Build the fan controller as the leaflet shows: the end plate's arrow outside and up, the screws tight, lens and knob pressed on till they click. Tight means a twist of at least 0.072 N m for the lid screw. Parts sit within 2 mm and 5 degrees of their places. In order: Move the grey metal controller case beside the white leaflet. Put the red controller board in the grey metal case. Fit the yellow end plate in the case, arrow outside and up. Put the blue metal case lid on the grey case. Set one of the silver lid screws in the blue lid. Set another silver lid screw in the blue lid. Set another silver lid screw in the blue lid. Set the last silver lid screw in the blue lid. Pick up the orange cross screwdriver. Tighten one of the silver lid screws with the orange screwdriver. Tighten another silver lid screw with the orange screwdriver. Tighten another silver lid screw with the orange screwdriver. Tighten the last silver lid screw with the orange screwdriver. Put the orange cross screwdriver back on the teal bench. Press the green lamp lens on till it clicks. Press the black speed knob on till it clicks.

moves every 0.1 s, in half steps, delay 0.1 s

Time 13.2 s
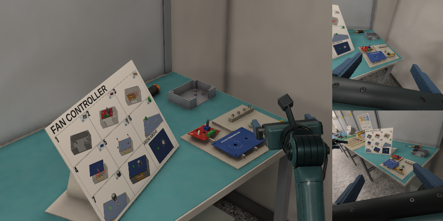C530 R655657617404525493491495599110e729712594 L561664530496526597600493506110e570710431

hold
B504498502
B513494507
B526489514
B537484519
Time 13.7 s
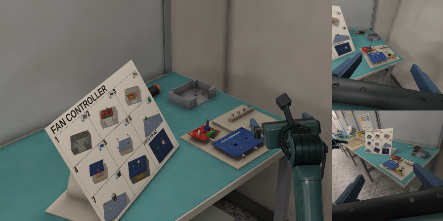C530 R652657620404525492490494599110e727712597 L559664532495525597599493507110e569710433

B546479524
B552477527
B554477528
B553477528
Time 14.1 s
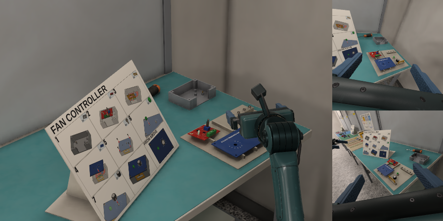C530 R631657639405525484482495598110e709712619 L545664544487526596599493515110e563710444

B548479526
B540482522
B531487516
B518492510
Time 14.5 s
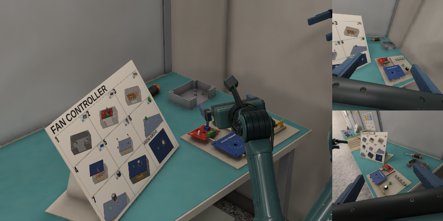C530 R608657655406526477475495597110e687712643 L530664554480526595597493522110e556710457

B506497504
hold
hold
hold
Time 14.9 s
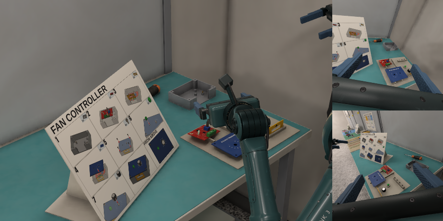C530 R605657656406525476474495596110e681712648 L528664555479526594597493523110e554710459

hold
hold
hold
Re488506503
Re467514507
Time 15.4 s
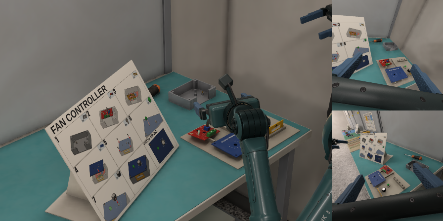C530 R605657657406526476474495596110e682712648 L528664555479526594597493524110e554710459

Re453516508
Re448516510
R498500499e447514509
Re459508506
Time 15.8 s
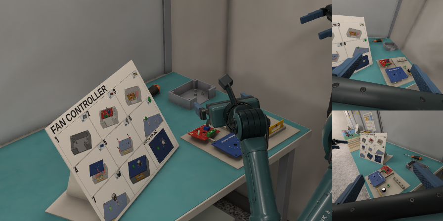C530 R605657657406525476474495596110e672715649 L528664555479526594597493524110e554710459

hold
hold
R485514509495506496460
R468528518492516494460
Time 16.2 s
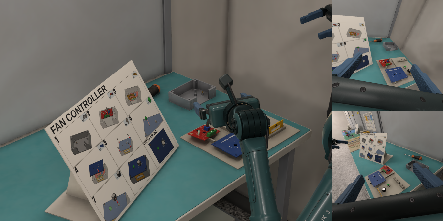C530 R605657657406526477475495597110e667716650 L528664555479526594597493524110e554710459

R448540527487526490460
R434546532483532486460
R438542527486528486460
R444534525488524486460
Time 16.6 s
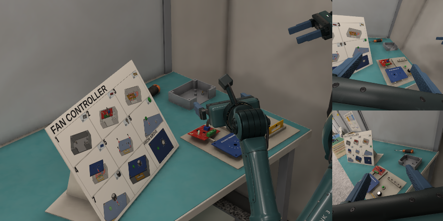C530 R592667663406532492494507600075e668718647 L528664555479526594597493524110e554710459

R436536529489528481460
R423544533490532477462
R414552537490534474500e482456552
R409556540490534471500e464450558
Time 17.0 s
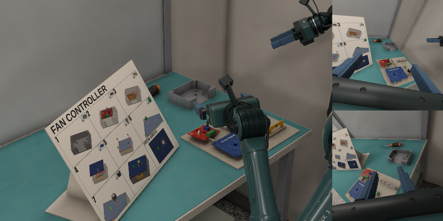C530 R577676669412547509517514598039e669713653 L528664555479526594597493524110e554710459

R409560543491532473500e448450553
R414562544494530472500e431462542
R417566544496530473500e413478525
R418568545496530473500e401490508
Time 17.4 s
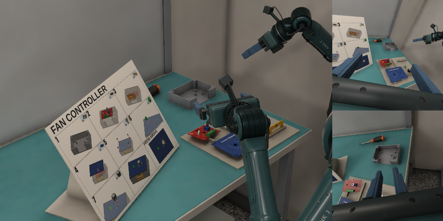C530 R558690679428565525543513589024e657703664 L528664555479526594597493524110e554710459

R421568544496528473500e398496496
R423570546497526475500e399496489
R428570545499524476500
R436566541499522479500e423484487
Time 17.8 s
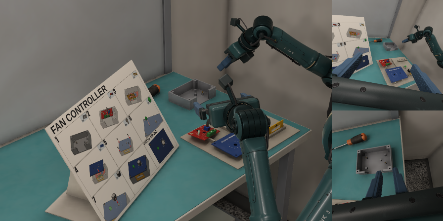C530 R541706690449578536563505578024e635702664 L528664555479526594597493524110e554710459

R455550531499514489500e457480496
R475536521501506496500e483490499
R491520511
hold
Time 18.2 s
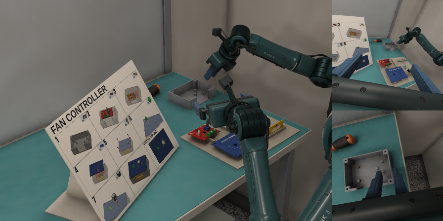C530 R533716696459582540570499572024e623699662 L528664555479526594597493524110e554710459

hold
hold
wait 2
R493508512
R484518523
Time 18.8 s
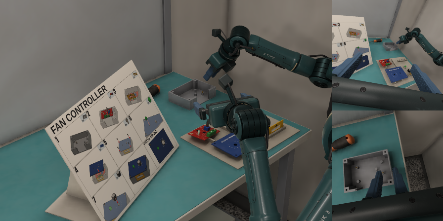C530 R532716697459582540570500572024e623699662 L528664555479526594597493524110e554710459

R479526527500502500500e487490500
R480532528e489486504
R487532520e496494502
R494528508
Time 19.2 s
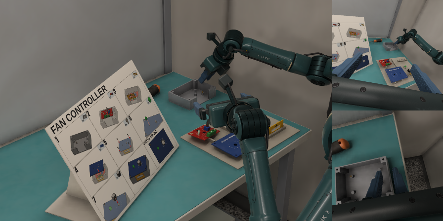C530 R528723703460582540570500571024e621697662 L528664555479526594597493524110e554710459

R499526502
R500522500
R500514500
hold
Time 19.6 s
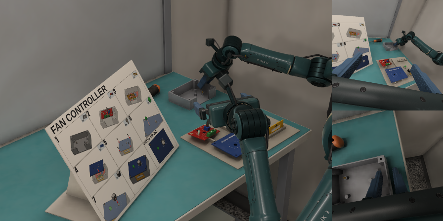C530 R528728703460582540570500571024e621698661 L528664555479526594597493524110e554710459

hold
hold
R500498500499500502476
hold
hold
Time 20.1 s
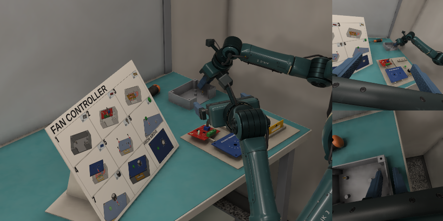C530 R528728703459582540570500571019e621698661 L528664555479526594597493524110e554710459

hold
hold
hold
hold
hold
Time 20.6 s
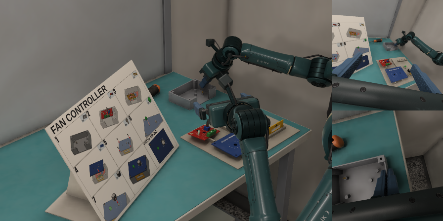C530 R528728703459582540570500571003e621698661 L528664555479526594597493524110e554710459

R500482500500500500500
R500462500
R500440500
R500432500
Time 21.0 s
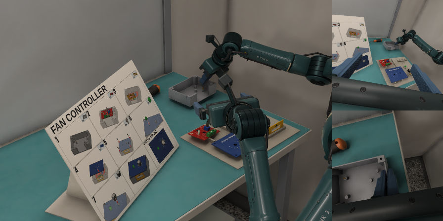C530 R528723703460582541570499571003e620697662 L528664555479526594597493524110e554710459

R500440500
R500456500
R500474500
hold
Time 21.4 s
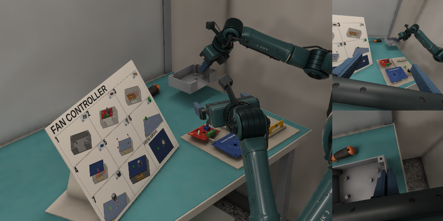C530 R528711703460582541570500571003e619692664 L528664555479526594597493524110e554710459

hold
hold
R503498477496500502500
R506496451492498504500
R510492423488494503500
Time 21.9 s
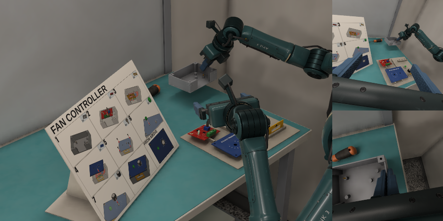C530 R528711701459582540570501571003e619692664 L528664555479526594597493524110e554710459

R511490399485494503500
R514490386485492503500e506528487
R514488383485492503500
R510488391488492503500
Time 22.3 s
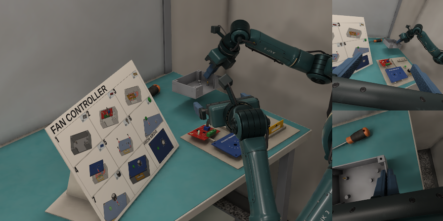C530 R530709681456585530567509574003e621697662 L528664555479526594597493524110e554710459

R506488400492492504500e497500498
R503492416496494502500e494494501
R501494424497494500500e492492501
R497496411499492502500e478490495
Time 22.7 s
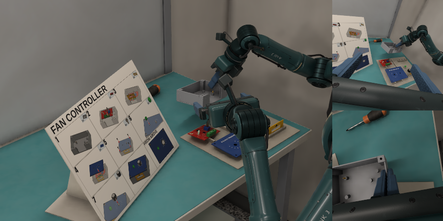C530 R532707659453585523562514577003e621698661 L528664555479526594597493524110e554710459

R492496394502492501500e467482494
R485502384504492501500e452472490
R483506384507492501500e443462485
R480508384507492501500e435460476
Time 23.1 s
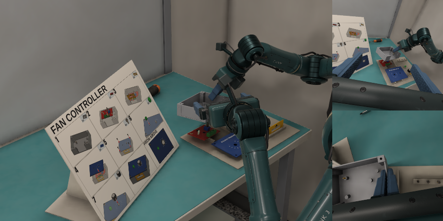C530 R530708637452585522558512580003e613694660 L528664555479526594597493524110e554710459

R476510386507492501500e427452467
R473514386508492499500e422450456
R473516389508494499500e422452443
R472518394508494499500e430464434
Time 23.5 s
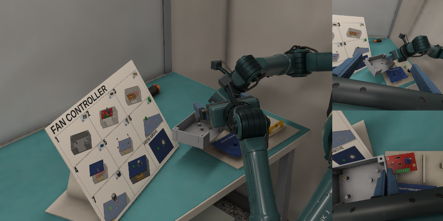C530 R524711611451583526554505584003e597684652 L528664555479526594597493524110e554710459

R475522406508494499500e442476431
R485530442e467484455
R495534478e491498485
R500522497
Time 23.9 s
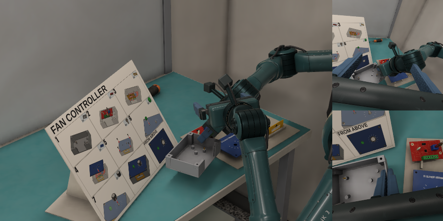C530 R518716592451582530551499586003e584678638 L528664555479526594597493524110e554710459

hold
hold
hold
R500516500
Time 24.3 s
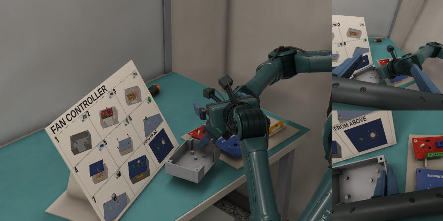C530 R518720592451582529551500586003e584678638 L528664555479526594597493524110e554710459

R500532500
R500532500
R501524498
R501518498
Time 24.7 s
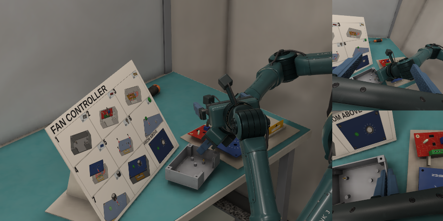C530 R518726592451582530551500586003e585681638 L528664555479526594597493524110e554710459

R500514500
hold
R500502500
hold
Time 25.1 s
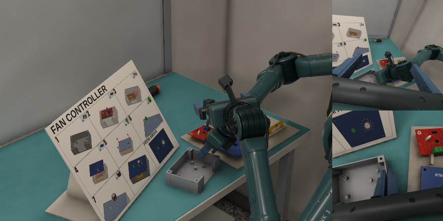C530 R518728592451582529551500586003e586683638 L528664555479526594597493524110e554710459

hold
R500500500500500500517
hold
hold
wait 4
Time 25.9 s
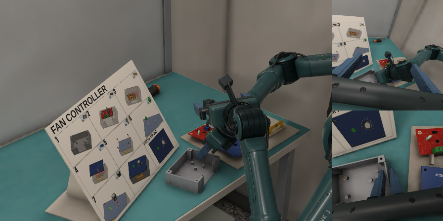C530 R518728592451582529551500586016e586683638 L528664555479526594597493524110e554710459

hold
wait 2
R500486500
R500470500
R500456500
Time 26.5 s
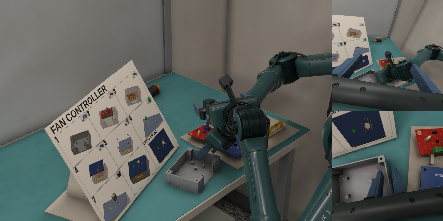C530 R518727592451582529551500586020e585682638 L528664555479526594597493524110e554710459

R500450500
R500458500
R500468500
R500484500
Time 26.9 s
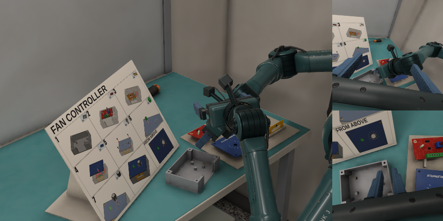C530 R518718592451582529551500586020e584678639 L528664555479526594597493524110e554710459

R500496500
hold
hold
Re501510498
R500498500e505534491
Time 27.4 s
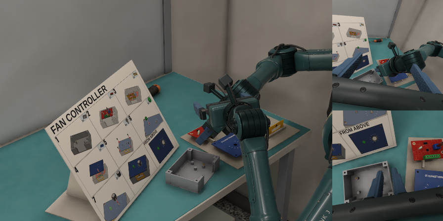C530 R518715592451582529551500586020e584677639 L528664555479526594597493524110e554710459

Re508552483
Re511556480
R499500502e510554477
Re508538483
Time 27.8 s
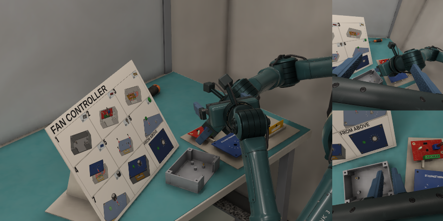C530 R519715592451582529551500586020e586687636 L528664555479526594597493524110e554710459

hold
hold
R505484507490496500504e505486522 L501510518494502501460
R510462513478492498500e514470547 L501520544486502502460
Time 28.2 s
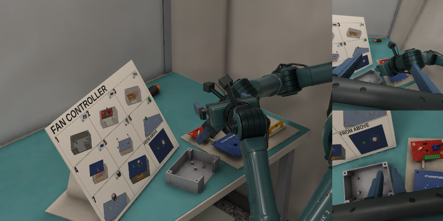C530 R518715592451582529551500586020e587691634 L528664555479526594597493524110e554710459

R516442525464488497500e526458570 L501532572478504503460
R522426530454484497500e543468578 L502546591472506503460
R532420543453482498500 L503556599469506503460
R543422555454482499500 L503560602469506503460
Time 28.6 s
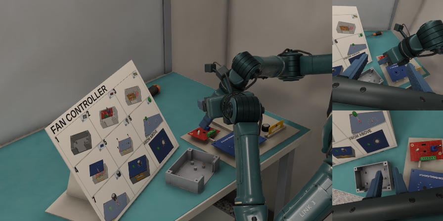C530 R522703596451587503543521588024e593684647 L528671569481540590598498521082e543705470

R553434568462484503500 L503564602469506503460
R560448579472484506500 L503568599471506505463e479494603
R562468585484486510500 L504572595471504505500e490496599
R562482593493488512500 L503576592471504505500
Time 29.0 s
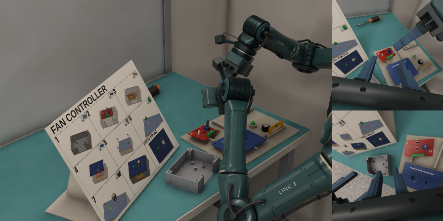C530 R533688611450582472531547583024e611685662 L528686592484559579598505517046e535703492

R559496599501488511500 L503578589472506503500
R553510601510490513500 L503580587472506503500
R542524605520490516500 L501580582473504504500
R532534610528490517500 L500574577478504503500
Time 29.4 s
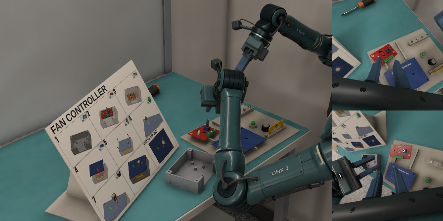C530 R547686632445577468519549585024e635685672 L528703612484575564599511511027e535700512

R522544610533492519500 L499558556486502502500
R514550608539492518500 L498542534494502501500
R503554602543492516500 L498522516
R492556593543494516500
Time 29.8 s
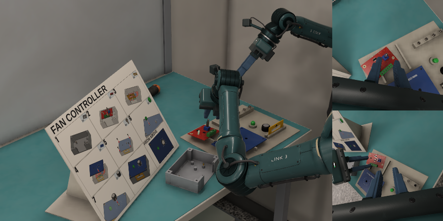C530 R553695656436575483507527596024e656682674 L528716625484582555599514507027e538698525

R488546570534496512500
R489530545524498509500
R494514521512500504500
R499504504504500501500
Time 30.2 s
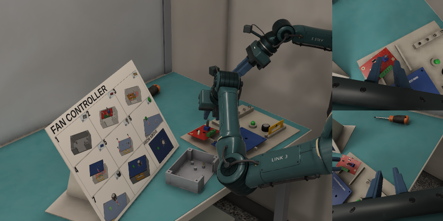C530 R551705673430571500501502600024e662682673 L528717625485582555599514507027e538699525

hold
hold
hold
hold
L493510512500498500500
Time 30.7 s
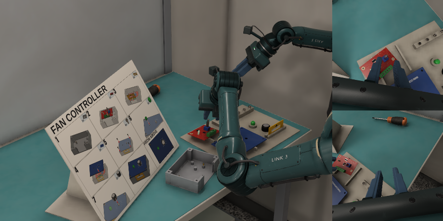C530 R551706673429571501501500600024e663682673 L528717625485582555599514507027e538699525

L487520526497496500500
L489528527
L491532518500498500500
L495530509
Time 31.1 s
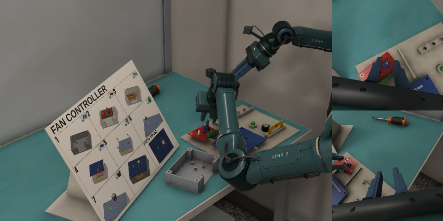C530 R551706673429571501502500600024e663682673 L525722630484583554599514509027e540698528

L498524503
L500514500
hold
hold
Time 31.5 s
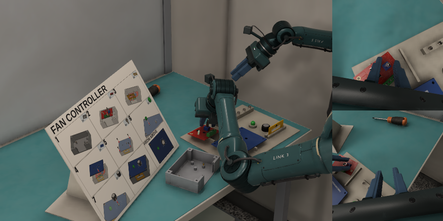C530 R551706673429571501501500600024e663682673 L525726631483582554599514509027e541700529

hold
L500500500500500500474
hold
hold
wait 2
